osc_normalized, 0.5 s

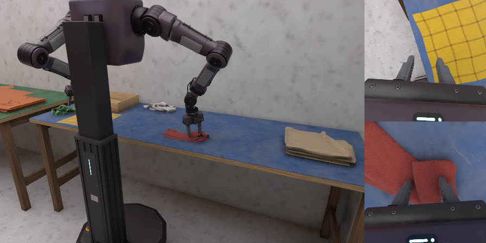R 319 -306 24, 10 -9 -99, 74 -66 14, 53. L 129 421 156, 8 46 -88, 94 -32 -8, 43. Base. Camera -869 -831 576, 84 43 -35, 45 -89 0

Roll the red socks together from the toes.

[0.033, -0.030, 0.000, -0.056, -0.061, 0.000, 0.08, 0.000, 0.000, 0.000, 0.000, 0.000, 0.000, 0.22, 0.000, 0.000, 0.000]
